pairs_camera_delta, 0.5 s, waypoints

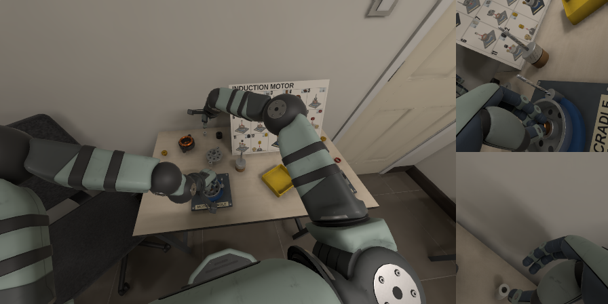R -113 -138 733, -26 63 74, -10 -77 62, 32, tips 13 17 104, 20 62 105, 5 61 105, -8 34 56. L -65 130 563, 0 61 79, -40 73 -56, 0, tips 11 -36 103, 20 -45 105, 5 -43 102, -8 -36 47. Base. Head -16 51. Camera 562, 0 -63 -77

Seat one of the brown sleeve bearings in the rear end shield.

R: position x=+0 y=-1 z=+0 grip=-1 thumb thumb_x=+0 thumb_y=+0 thumb_z=+0 index index_x=+1 index_y=+0 index_z=+0 middle middle_x=+0 middle_y=+0 middle_z=+0 ring ring_x=-1 ring_y=+0 ring_z=+0 | L: position x=+1 y=-13 z=-18 rotation rx=+0.3 ry=+0.2 rz=+0.0 grip=+21 thumb thumb_x=+2 thumb_y=+14 thumb_z=+2 index index_x=+1 index_y=-11 index_z=+1 middle middle_x=+0 middle_y=-14 middle_z=+3 ring ring_x=+0 ring_y=+2 ring_z=+8 | base forward=+0 left=+0 turn_left=+0.0
